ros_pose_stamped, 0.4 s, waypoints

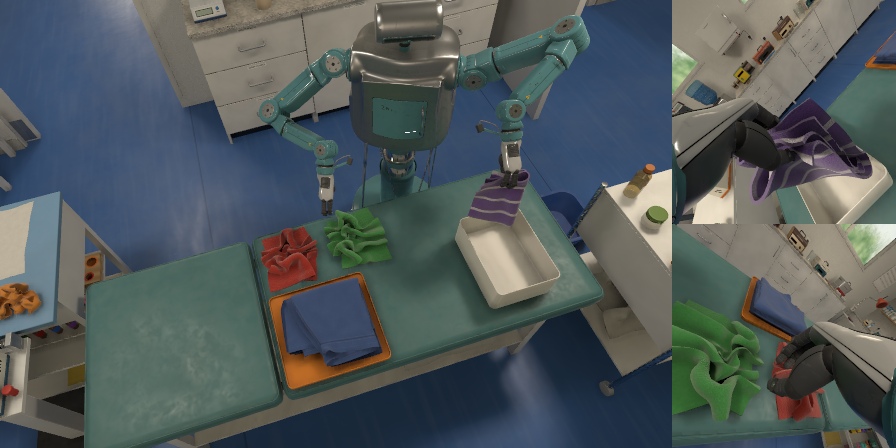R 465 -211 846, 10 1 -99, 99 6 10, 27, tips 15 26 124, 21 68 125, 4 68 125. L 433 368 1068, 10 4 -99, -95 -30 -10, 6, tips 10 -35 124, 22 -55 125, 4 -58 125. Base. Camera 1406 100 2253, -52 -16 -84, -20 98 -7
right_pose: {position: {x: 0.4651, y: -0.2110, z: 0.8455}, orientation: {x: 0.686, y: 0.726, z: 0.040, w: 0.033}}
right_gripper: {position: 0.0274}
right_thumb: {thumb_x: 0.0152, thumb_y: 0.0258, thumb_z: 0.1244}
right_index: {index_x: 0.0211, index_y: 0.0680, index_z: 0.1252}
right_middle: {middle_x: 0.0042, middle_y: 0.0685, middle_z: 0.1250}
left_pose: {position: {x: 0.4329, y: 0.3681, z: 1.0684}, orientation: {x: -0.806, y: 0.589, z: -0.029, w: 0.043}}
left_gripper: {position: 0.0062}
left_thumb: {thumb_x: 0.0103, thumb_y: -0.0353, thumb_z: 0.1238}
left_index: {index_x: 0.0220, index_y: -0.0548, index_z: 0.1247}
left_middle: {middle_x: 0.0041, middle_y: -0.0584, middle_z: 0.1253}
base: {forward: 0.0000, left: 0.0000, turn_left: 0.000}

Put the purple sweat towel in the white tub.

right_pose: {position: {x: 0.4641, y: -0.2105, z: 0.8461}, orientation: {x: 0.686, y: 0.726, z: 0.040, w: 0.034}}
right_thumb: {thumb_x: 0.0152, thumb_y: 0.0256, thumb_z: 0.1244}
right_index: {index_x: 0.0211, index_y: 0.0678, index_z: 0.1252}
left_pose: {position: {x: 0.4317, y: 0.3689, z: 1.0689}, orientation: {x: -0.807, y: 0.589, z: -0.030, w: 0.043}}
left_gripper: {position: 0.0000}
left_thumb: {thumb_x: 0.0191, thumb_y: -0.0675, thumb_z: 0.1092}
left_index: {index_x: 0.0195, index_y: -0.0369, index_z: 0.1160}
left_middle: {middle_x: 0.0046, middle_y: -0.0466, middle_z: 0.1199}
base: {forward: 0.0291, left: -0.0290, turn_left: -0.013}
